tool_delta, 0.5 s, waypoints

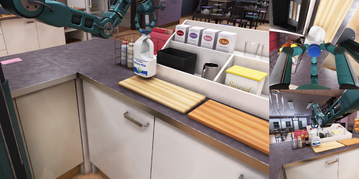R 65 242 1193, 7 100 4, -82 8 -57, 34, tips 0 -24 152, 22 13 152, -22 13 152. Camera 1430, 1 44 90, 100 -2 0

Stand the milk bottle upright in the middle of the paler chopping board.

R512459513501499502485t500534480i461477470m539477469
